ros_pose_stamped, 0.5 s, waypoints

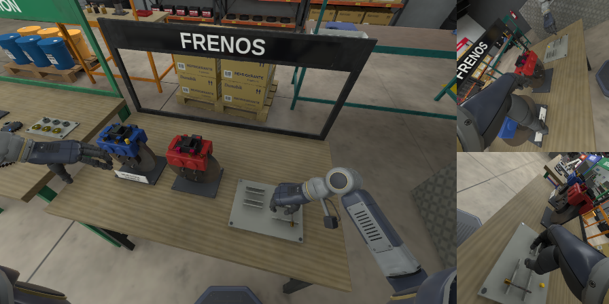R 386 -176 127, 0 1 -100, 23 97 1, 12, tips 15 27 125, 15 66 125, 6 43 74, -10 40 66, -21 39 59. L 436 413 277, 11 -13 -99, -35 92 -16, 96, tips 15 12 123, 21 -106 124, 4 -106 125, -13 -107 122, -28 -104 102. Base. Head 0 49. Camera 111 1 743, 66 0 -75, 0 -100 0
right_pose: {position: {x: 0.3858, y: -0.1756, z: 0.1269}, orientation: {x: 0.114, y: 0.994, z: 0.003, w: 0.000}}
right_gripper: {position: 0.0124}
right_thumb: {thumb_x: 0.0148, thumb_y: 0.0275, thumb_z: 0.1246}
right_index: {index_x: 0.0148, index_y: 0.0663, index_z: 0.1254}
right_middle: {middle_x: 0.0062, middle_y: 0.0435, middle_z: 0.0741}
right_ring: {ring_x: -0.0097, ring_y: 0.0402, ring_z: 0.0657}
right_little: {little_x: -0.0213, little_y: 0.0393, little_z: 0.0592}
left_pose: {position: {x: 0.4365, y: 0.4128, z: 0.2768}, orientation: {x: -0.180, y: 0.980, z: -0.074, w: 0.042}}
left_gripper: {position: 0.0960}
left_thumb: {thumb_x: 0.0150, thumb_y: 0.0120, thumb_z: 0.1231}
left_index: {index_x: 0.0211, index_y: -0.1057, index_z: 0.1242}
left_middle: {middle_x: 0.0040, middle_y: -0.1062, middle_z: 0.1253}
left_ring: {ring_x: -0.0125, ring_y: -0.1069, ring_z: 0.1216}
left_little: {little_x: -0.0281, little_y: -0.1044, little_z: 0.1022}
base: {forward: 0.0000, left: 0.0000, turn_left: 0.000}
head: {pan: 0.001, tilt: 0.850}

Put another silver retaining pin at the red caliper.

right_pose: {position: {x: 0.3773, y: -0.2424, z: 0.0635}, orientation: {x: 0.113, y: 0.994, z: 0.000, w: -0.001}}
right_gripper: {position: 0.0122}
right_thumb: {thumb_x: 0.0149, thumb_y: 0.0275, thumb_z: 0.1247}
right_index: {index_x: 0.0145, index_y: 0.0664, index_z: 0.1254}
right_middle: {middle_x: 0.0061, middle_y: 0.0435, middle_z: 0.0742}
right_ring: {ring_x: -0.0097, ring_y: 0.0395, ring_z: 0.0658}
right_little: {little_x: -0.0208, little_y: 0.0392, little_z: 0.0587}
left_pose: {position: {x: 0.4365, y: 0.4127, z: 0.2767}, orientation: {x: -0.180, y: 0.980, z: -0.074, w: 0.042}}
base: {forward: 0.0002, left: -0.0001, turn_left: 0.000}
